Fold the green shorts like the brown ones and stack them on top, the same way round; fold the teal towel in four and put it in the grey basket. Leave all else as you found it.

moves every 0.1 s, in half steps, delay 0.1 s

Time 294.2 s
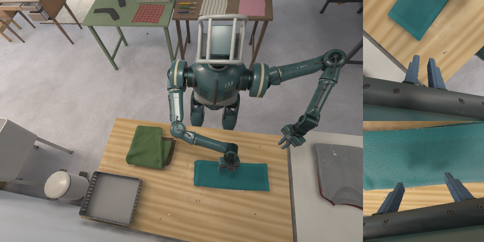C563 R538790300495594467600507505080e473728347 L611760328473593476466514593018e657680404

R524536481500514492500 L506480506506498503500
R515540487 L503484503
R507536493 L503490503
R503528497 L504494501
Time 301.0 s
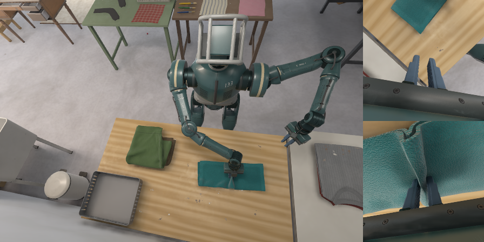C563 R546806295498595469600500492011e485736351 L614754330471594480463509593018e656678407

R496508499500500500500
hold
R496506499501500501495
R496506499501500501495
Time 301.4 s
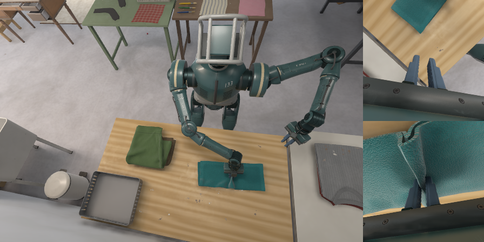C563 R546806295498595469600500492008e485736351 L614754330471594480463509593018e656678407

hold
hold
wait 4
R499498499
R496494499
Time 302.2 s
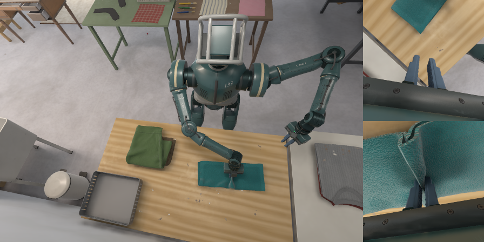C563 R546806295498595469600500492008e485736351 L614754330471594480463509593018e656678407

R496486499
R497476500
R500468500500502500500
R500466500
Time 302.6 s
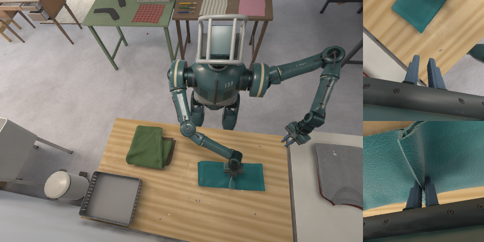C563 R545802295497595469600500492008e484734350 L614754330471594480463509593018e656678407

R500466500
R500466500
R499464499
R499464499
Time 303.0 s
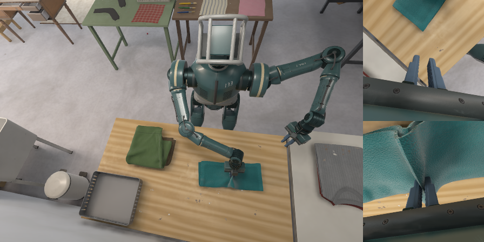C563 R545794295497595469600500491008e482731349 L614754330471594480463509593018e656678407

R500466500
R500466500
R500470500
R500472500499502501500
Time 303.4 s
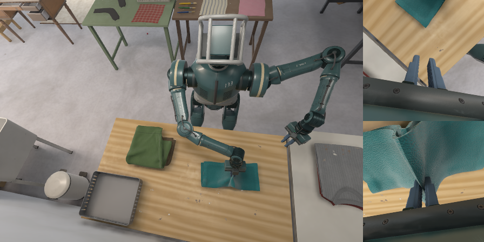C563 R545786295497595469600500491008e481727347 L614754330471594480463509593018e656678407

R500478500
R501486499
R500492500
hold
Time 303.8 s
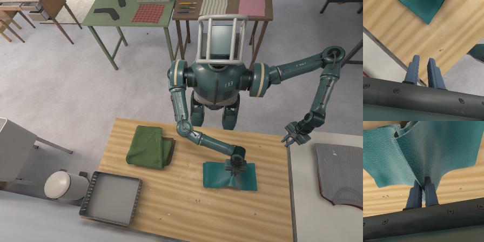C563 R545782294496595469600501491008e480725346 L614754330471594480463509593018e656678407

hold
hold
R500494500
R500486500
R500478500
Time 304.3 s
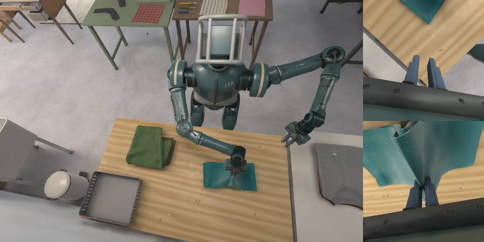C563 R545781295496595469600501491008e480724346 L614754330471594480463509593018e656678407

R500472500
R499468499501500499500
R499464499
R500464500
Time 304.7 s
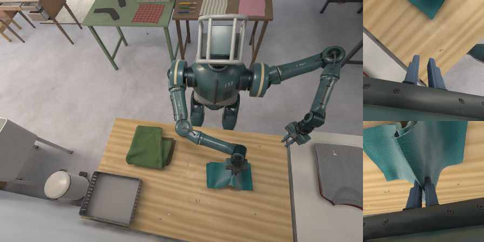C563 R545775294497595469600500491008e479721346 L614754330471594480463509593018e656678407

R500462500
R500462500
R500464500
R499462499
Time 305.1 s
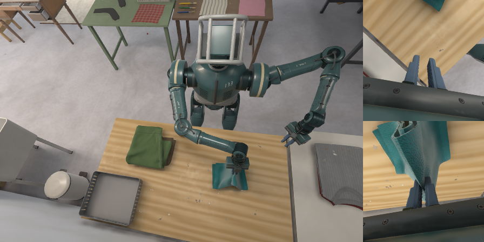C563 R545767295497595469600500491008e479717345 L614754330471594480463509593018e656678407

R500462500
R500464500
R500462500
R494462500
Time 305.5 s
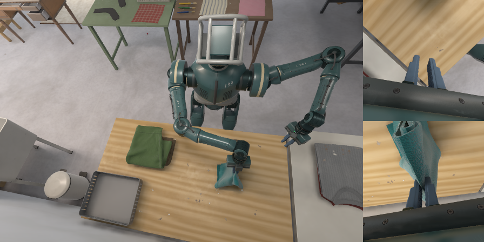C563 R545758295497595470600500491008e479713344 L614754330471594480463509593018e656678407

R493464501
R493464501
R492464500
R490468502
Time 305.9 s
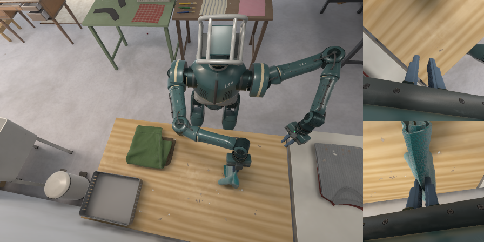C563 R544750295497595469600500491008e478709344 L614754330471594480463509593018e656678407

R490472502
R492476500
R494484500
hold
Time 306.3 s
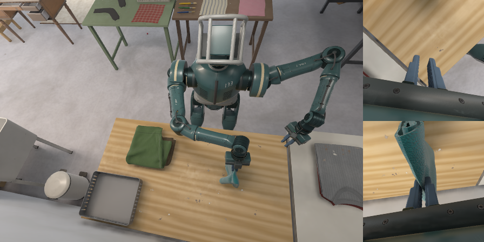C563 R542744295497595469600500491008e476706344 L614754330471594480463509593018e656678407

R500498500
hold
hold
hold
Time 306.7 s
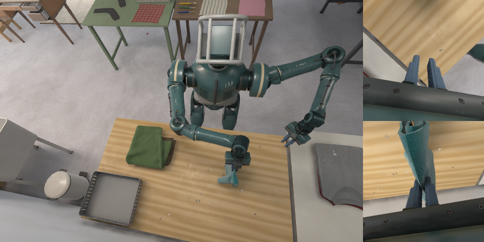C563 R542744295497595470600500491008e476705343 L614754330471594480463509593018e656678407

hold
hold
hold
hold
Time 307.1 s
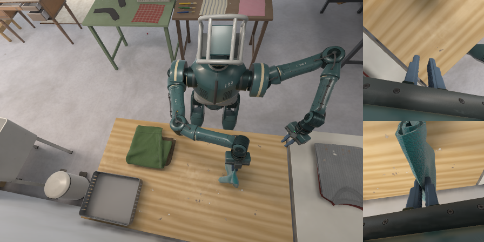C563 R542744295497595470600500491008e476705344 L614754330471594480463509593018e656678407

hold
hold
hold
hold
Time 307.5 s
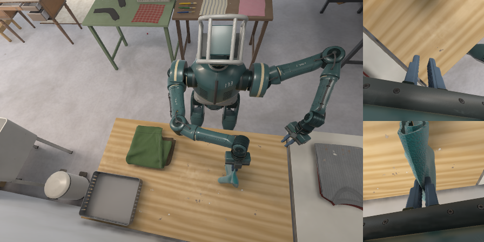C563 R542744295497595470600500491008e476705344 L614754330471594480463509593018e656678407

hold
hold
hold
hold
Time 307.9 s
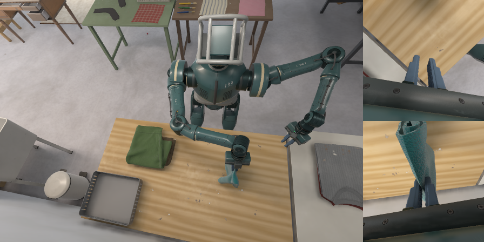C563 R542744295497595470600500491008e476705344 L614754330471594480463509593018e656678407

hold
hold
hold
hold
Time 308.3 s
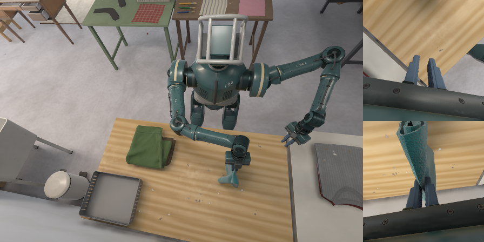C563 R542744295497595470600500491008e476705344 L614754330471594480463509593018e656678407

hold
hold
hold
hold
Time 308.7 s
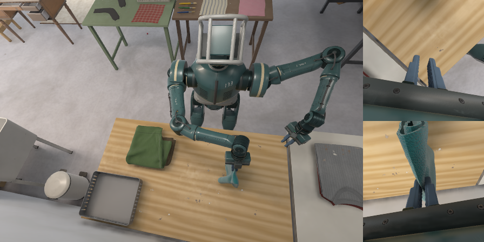C563 R542744295497595470600500491008e476705344 L614754330471594480463509593018e656678407

hold
hold
hold
hold
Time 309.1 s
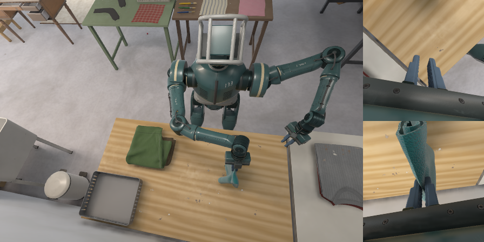C563 R542744295497595470600500491008e476705344 L614754330471594480463509593018e656678407

hold
hold
hold
hold
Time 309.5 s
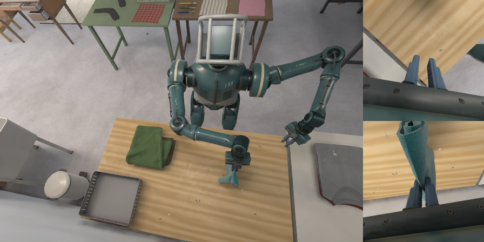C563 R542744295497595470600500491008e476705344 L614754330471594480463509593018e656678407

hold
hold
hold
R491492497
R482484496
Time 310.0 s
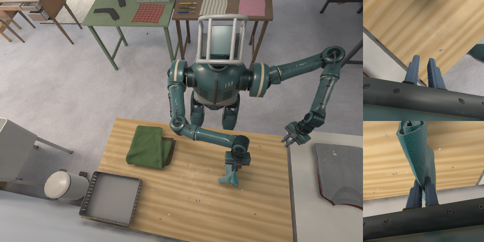C563 R542744295497595470600500491008e476705344 L614754330471594480463509593018e656678407

R470476490
R462472488
R455468486
R450464485
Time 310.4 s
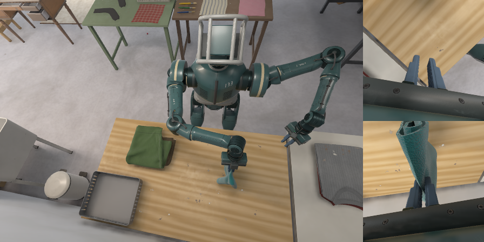C563 R537740294497595470600500491008e471703343 L614754330471594480463509593018e656678407

R448466485
R443470484
R442478482
R442484482
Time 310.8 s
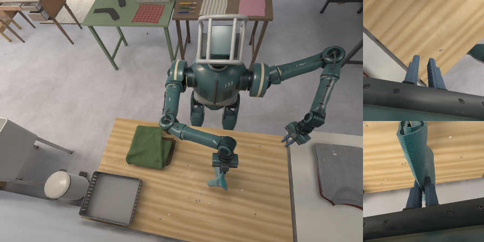C563 R524732290497595469600500491008e463700344 L614754330471594480463509593018e656678407

R439488482500502500500
R439490482500504500500
R439492482
R436492482500504500500
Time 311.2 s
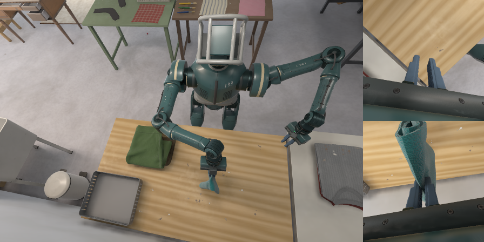C563 R511729286497595469600500490008e454699346 L614754330471594480463509593018e656678407

R436494482500504500500
R438494481499504501500
R438496481499504501500
R438496484500506500500
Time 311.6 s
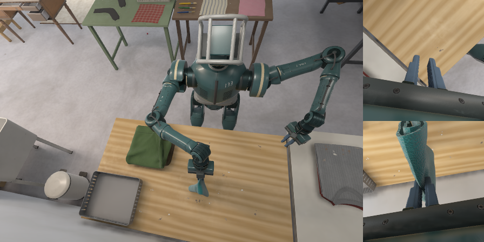C563 R496728282496595469599500488008e446699348 L614754330471594480463509593018e656678407

R438496484
R436496482500504500500
R438496484500504500500
R436496485500504500500
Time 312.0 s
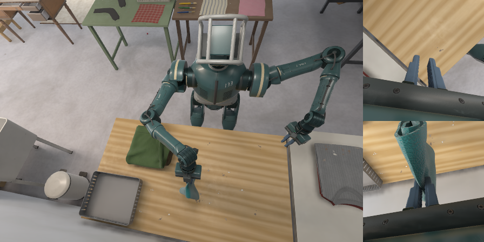C563 R482727279496595469599500485008e439699350 L614754330471594480463509593018e656678407

R436498485500506500500
R436498485
R436498488
R436498488499504501500
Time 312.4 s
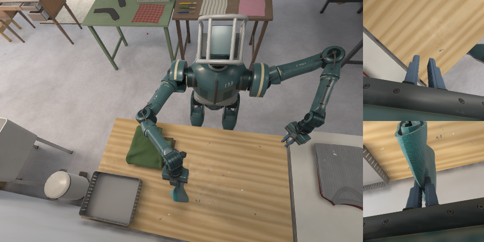C563 R468726275495595470598499482008e434699353 L614754330471594480463509593018e656678407

R438500489
R435500489
R435500489500500500500
R435498489
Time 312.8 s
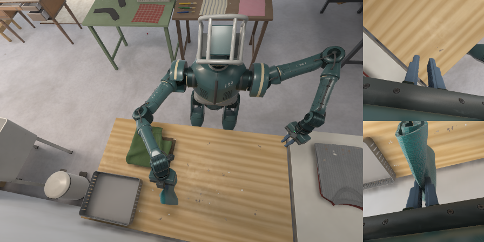C563 R454726273494595469598500481008e429699356 L614754330471594480463509593018e656678407

R436498491
R436500491
R435500492
R436498494
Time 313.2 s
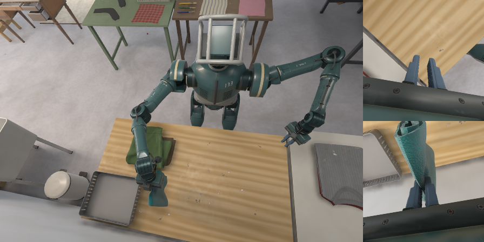C563 R440726271495595469598500481008e427698358 L614754330471594480463509593018e656678407

R442498494
R448500494
R459500496
R472500497
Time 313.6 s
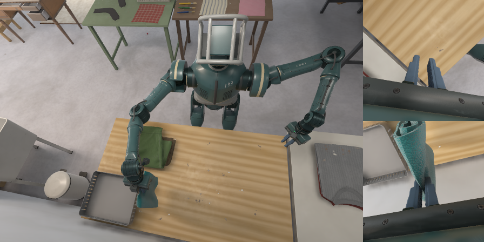C563 R427726270495595469598499481008e426697358 L614754330471594480463509593018e656678407

R484498499
hold
hold
hold
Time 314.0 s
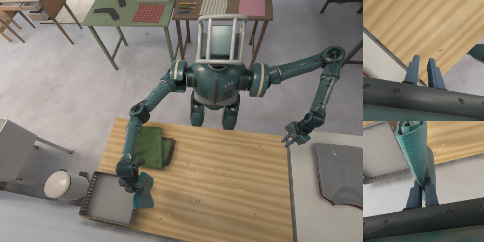C563 R423726269495595469598500481008e426697358 L614754330471594480463509593018e656678407

hold
B500499500
B500496500
B500492500
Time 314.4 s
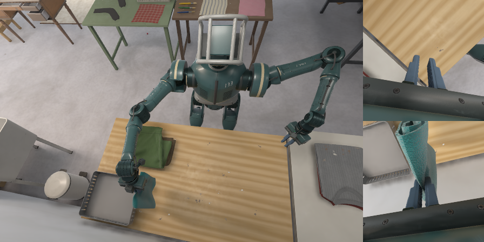C563 R423726269494595469598500481008e426697358 L614754330471594480463509593018e656678407

B501488500
B501484500
B501481500
B500478500
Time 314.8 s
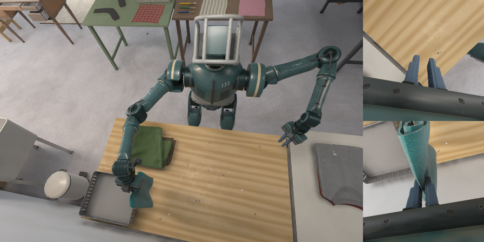C563 R418726270494595469598500481008e421697359 L609754330471594480463509593018e651678408

B500475500
B501472500
B502469500
B501467500
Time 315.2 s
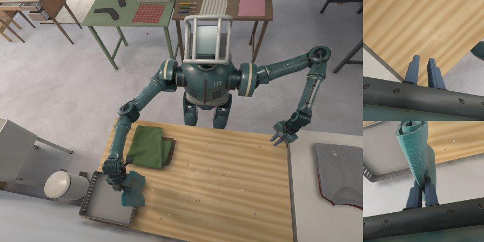C563 R407726272494595469598500481008e410697360 L598754332471594480463509593018e640678409

B501466500
B501465501
B501463501
B501462500
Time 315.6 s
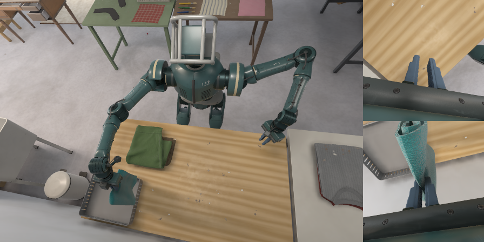C563 R392726273495595469598500481008e395697362 L583754334471594480463509593018e626678411

B502462500
R500500500 B502463500
B501463500
B501463500
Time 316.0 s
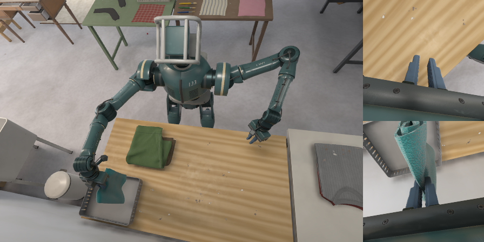C563 R375726275495595469598500482008e378697364 L566754336471594480463509593018e609678413

B501465500
B501467500
B501469500
B501470500
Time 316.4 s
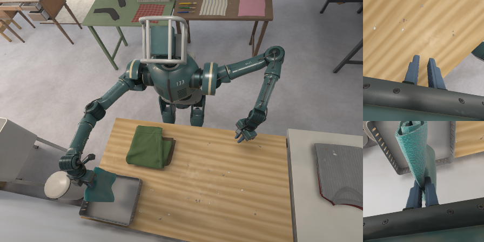C563 R360726277495595469598500481008e363697366 L551754338471594480463509593018e593678415

B501473500
B501476500
B501479500
B500483500
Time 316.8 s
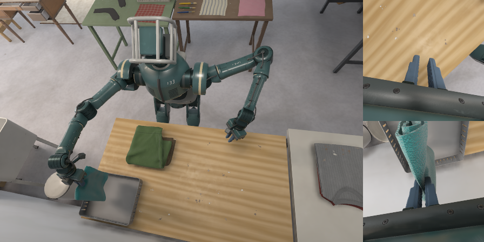C563 R348726279495595469598500482008e351697368 L538754339471594480463509593018e581678417

B500486500
B500489500
B501493500
hold
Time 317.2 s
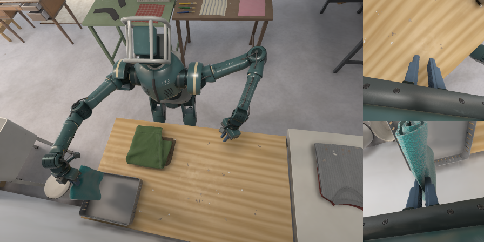C563 R341726280495595469598500482008e344697369 L532754340471594480463509593018e575678418

hold
hold
hold
hold
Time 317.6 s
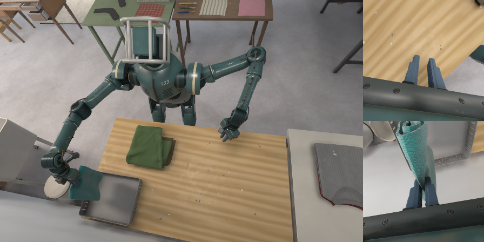C563 R341726280495595469598500482008e344697369 L532754340471594480463509593018e574678418

hold
hold
hold
hold
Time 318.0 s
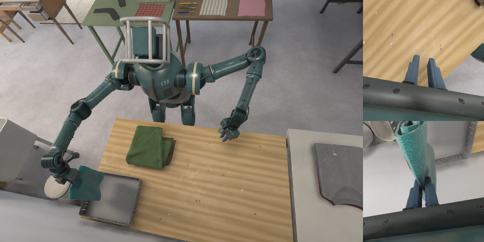C563 R341726280495595469598500482008e344697369 L532754340471594480463509593018e574678418

hold
hold
hold
hold
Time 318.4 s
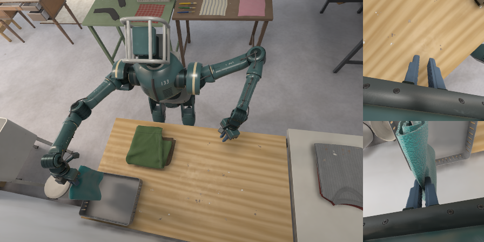C563 R341726280495595469598500482008e344697369 L532754340471594480463509593018e574678418

hold
hold
hold
hold
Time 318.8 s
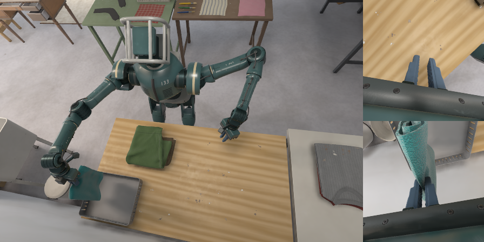C563 R341726280495595469598500482008e344697369 L532754340471594480463509593018e574678418

hold
hold
hold
hold
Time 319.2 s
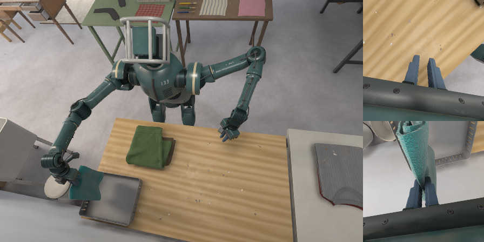C563 R341726280495595469598500482008e344697369 L532754340471594480463509593018e574678418

hold
hold
hold
hold
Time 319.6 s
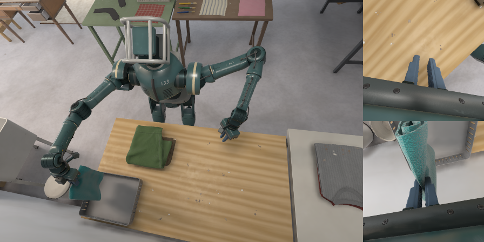C563 R341726280495595469598500482008e344697369 L532754340471594480463509593018e574678418

hold
hold
hold
hold
